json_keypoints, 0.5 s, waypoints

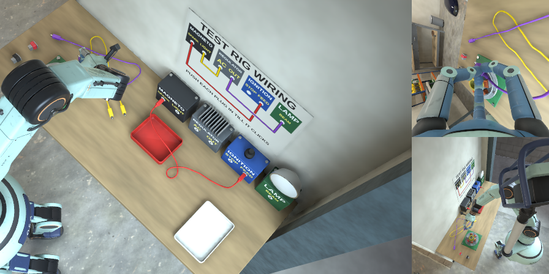R 223 470 121, -39 63 -67, 29 -61 -74, 2, tips 0 -5 139, 10 3 142, -12 3 143. Base. Camera 361 -276 1476, 16 34 -92, 99 -4 16
{"arm": {"points": [270.0, 394.8, 201.6, 219.5, 477.2, 129.6, 226.0, 463.5, 113.0], "thumb": [0.0, -4.6, 139.3], "index": [10.3, 2.6, 142.3], "middle": [-12.1, 2.7, 143.0]}, "base": [0.0, 0.0, 0.000]}

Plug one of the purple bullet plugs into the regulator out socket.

{"arm": {"points": [322.0, 301.1, 213.3, 303.8, 402.8, 149.5, 304.8, 378.8, 121.6], "thumb": [0.0, 2.9, 134.7], "index": [-21.7, -7.4, 115.4], "middle": [22.4, -7.3, 114.5]}}
